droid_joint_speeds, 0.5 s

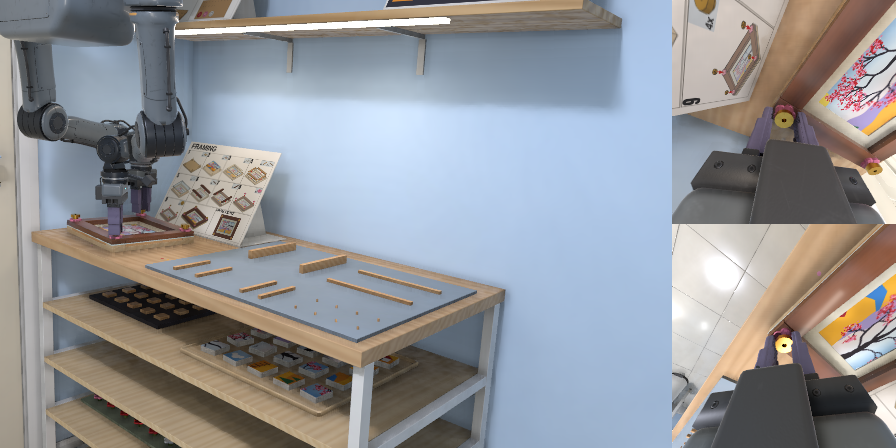R joints 7 -2 -65 81 -55 -83 -20, 183 112 59, 0 -1 -100, 65 76 0, 23. L joints 2 4 20 83 -41 -85 -52, 415 353 60, 0 0 -100, -96 -29 0, 33. Torso joints 620. Base. Camera -679 -1320 402, 76 62 -18, 64 -77 6

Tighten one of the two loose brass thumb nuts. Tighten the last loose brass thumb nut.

[-0.18, 0.08, 0.01, 0.16, 0.91, -0.09, 0.97, 1.00, -0.06, -0.12, -0.05, 0.10, 0.90, -0.04, 1.04, 0.65, 0.000, 0.000, 0.000, 0.000]
